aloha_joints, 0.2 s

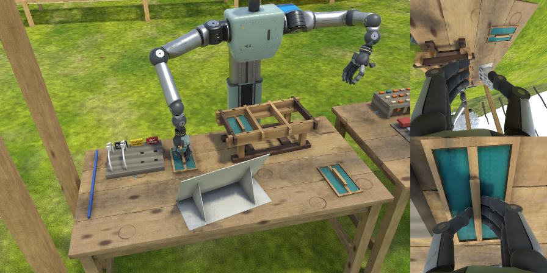R joints 78 70 -122 89 -47 -4 18, 406 -500 32, 0 0 -100, -2 100 0, 9, tips 0 -17 144, 23 11 146, 0 10 147, -23 10 146. L joints 131 95 -117 112 -76 24 -65, 454 405 381, 30 -49 -82, 95 8 29, 34, tips 0 27 145, 23 -25 146, 0 -25 147, -23 -25 147. Torso joints 829. Base. Camera 1926 -598 1251, -80 12 -59, 19 98 -6
[2.282, 1.655, -2.039, 1.957, -1.319, 0.422, -1.142, 0.27, 0.000, 0.027, 0.145, 0.023, -0.025, 0.146, 0.000, -0.025, 0.147, -0.023, -0.025, 0.147, 1.359, 1.224, -2.128, 1.560, -0.814, -0.064, 0.310, 0.08, 0.000, -0.017, 0.144, 0.023, 0.011, 0.146, 0.000, 0.010, 0.147, -0.023, 0.010, 0.146, 0.829, 0.000, 0.000, 0.000]

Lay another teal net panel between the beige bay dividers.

[2.282, 1.657, -2.038, 1.958, -1.320, 0.422, -1.142, 0.27, 0.000, 0.027, 0.145, 0.023, -0.025, 0.146, 0.000, -0.025, 0.147, -0.023, -0.025, 0.147, 1.416, 1.273, -2.103, 1.619, -0.892, -0.076, 0.310, 0.00, 0.000, 0.012, 0.128, 0.023, -0.004, 0.139, 0.000, -0.006, 0.139, -0.023, -0.005, 0.140, 0.829, 0.000, 0.000, 0.000]
